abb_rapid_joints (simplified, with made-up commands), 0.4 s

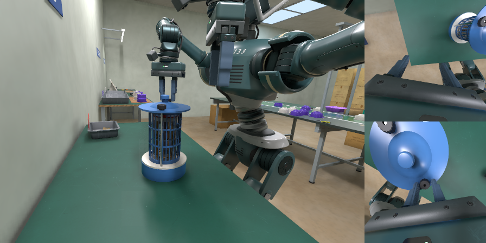R joints 125 10 -112 102 -58 71 30, 375 13 253, 0 0 -100, 77 -64 0, 31. L joints 103 70 -75 118 108 -112 -148, 355 307 322, 0 1 -100, -34 -94 -1, 80. Torso joints 403. Base. Camera 552 623 320, -35 -91 -24, -94 35 4
T_ROB_R: MoveAbsJ [124.8,10.4,-111.7,102.4,-58.1,71.2,29.5], v10, fine, tool0;
T_ROB_R: g_MoveTo 31.0;
T_ROB_L: MoveAbsJ [103.2,69.7,-74.5,118.2,107.7,-112.1,-147.7], v10, fine, tool0;
T_ROB_L: g_MoveTo 79.5;
Set_torso [403.3];
Set_base [0.0,0.0,0.0];

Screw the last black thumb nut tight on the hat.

T_ROB_R: MoveAbsJ [118.8,12.6,-105.2,102.8,-64.1,76.7,-15.4], v80, fine, tool0;
T_ROB_L: MoveAbsJ [103.1,69.8,-74.6,118.2,107.6,-112.0,-147.7], v10, fine, tool0;
Set_base [-0.1,-0.1,0.0];
